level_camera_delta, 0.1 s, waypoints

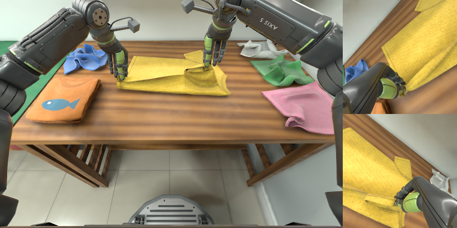R 131 305 480, -3 97 -24, 10 24 96, 0, tips 15 41 125, 22 52 126, 6 51 126, -13 47 121, -28 49 109. L -185 348 462, -4 94 -34, -9 -35 -93, 0, tips 16 -39 125, 22 -52 126, 4 -49 124, -12 -48 122, -27 -49 110. Base. Head 0 52. Camera 399, 0 78 62, 100 0 0

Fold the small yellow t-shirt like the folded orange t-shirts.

R502520524502500500500t506542474i496475487m499487493r500501500l500501500 L501506510489500501501t505457474i496526487m501509495r500500500l500499500 B500500500 E501500
